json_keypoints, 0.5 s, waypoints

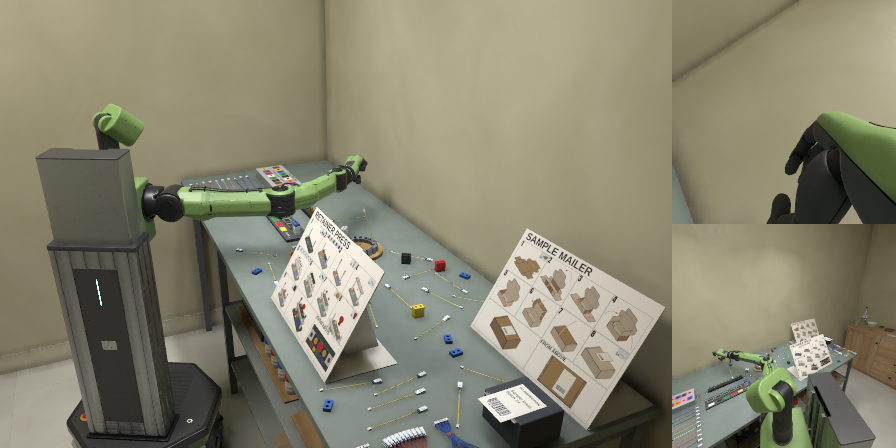R 536 -749 151, 67 -43 -61, 65 -6 76, 13, tips 17 27 106, 17 66 108, 6 43 72, -10 40 65. Base. Camera -1656 -829 913, 91 7 -41, 8 -100 -1
{"arm": {"points": [456.3, -697.5, 224.1, 525.6, -748.3, 138.7, 546.9, -750.3, 163.5], "thumb": [17.0, 26.8, 106.2], "index": [17.4, 65.7, 107.7], "middle": [6.0, 43.4, 72.4], "ring": [-10.1, 40.2, 64.8]}, "base": [0.0, 0.0, 0.000]}

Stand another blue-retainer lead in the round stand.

{"arm": {"points": [441.7, -719.0, 194.8, 472.6, -740.9, 79.7, 503.6, -741.0, 93.0], "thumb": [16.7, 26.2, 106.3], "index": [17.3, 67.2, 107.8], "middle": [6.0, 43.6, 74.6], "ring": [-10.1, 40.4, 66.2]}}
